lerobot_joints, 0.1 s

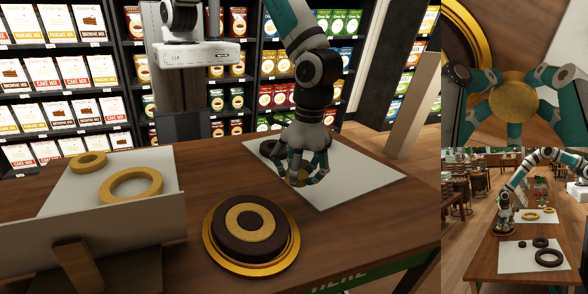R joints -12 59 79 0 42 -44, 670 135 105, 0 0 -100, 56 83 0, 49, tips 0 -34 146, 30 -10 146, 19 26 147, -19 26 146, -30 -10 146. Torso joints 873. Base. Camera 1014 -206 431, -82 32 -48, 37 93 -1
{"j1.pos": -12.3, "j2.pos": 58.5, "j3.pos": 79.3, "j4.pos": 0.4, "j5.pos": 42.1, "j6.pos": -44.1, "grip.pos": 31, "thumb_x.pos": 0.0, "thumb_y.pos": -34.0, "thumb_z.pos": 146.3, "index_x.pos": 30.3, "index_y.pos": -10.1, "index_z.pos": 146.3, "middle_x.pos": 18.7, "middle_y.pos": 25.5, "middle_z.pos": 146.7, "ring_x.pos": -19.2, "ring_y.pos": 26.2, "ring_z.pos": 146.3, "little_x.pos": -30.4, "little_y.pos": -10.0, "little_z.pos": 146.4, "t1.pos": 873.1, "forward.pos": 0.0, "left.pos": 0.0, "turn_left.pos": 0.0}

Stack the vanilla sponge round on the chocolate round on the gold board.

{"j1.pos": -7.5, "j2.pos": 59.0, "j3.pos": 78.2, "j4.pos": 0.0, "j5.pos": 42.6, "j6.pos": -48.5, "grip.pos": 22, "thumb_x.pos": 0.0, "thumb_y.pos": -31.8, "thumb_z.pos": 145.7, "index_x.pos": 26.2, "index_y.pos": -8.6, "index_z.pos": 145.1, "middle_x.pos": 15.5, "middle_y.pos": 21.7, "middle_z.pos": 145.1, "ring_x.pos": -16.6, "ring_y.pos": 22.3, "ring_z.pos": 145.0, "little_x.pos": -25.5, "little_y.pos": -8.6, "little_z.pos": 145.0, "t1.pos": 873.1, "forward.pos": -0.1, "left.pos": -0.1, "turn_left.pos": 0.0}
